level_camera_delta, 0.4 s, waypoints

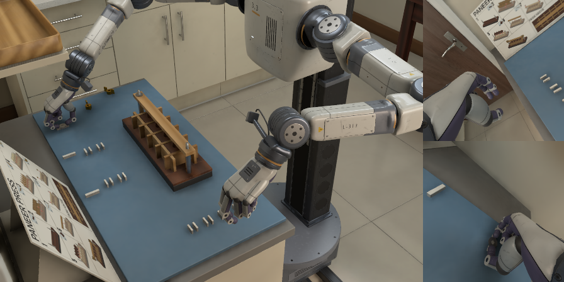R -522 942 1337, 0 100 0, -85 0 -52, 9, tips 18 29 107, 18 63 108, 6 44 68, -10 40 60, -21 40 54. L 37 783 772, 0 100 0, 86 0 51, 28, tips 15 -25 124, 24 -68 125, 6 -69 125, -10 -40 66, -21 -39 60. Base. Camera 1758, -2 60 80, 100 3 0

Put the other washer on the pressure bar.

R527465483499489501491t500506497i501492496m500501496r500501497l500501498 L500500500500500500499t500500500m500501499r500500499l500501499
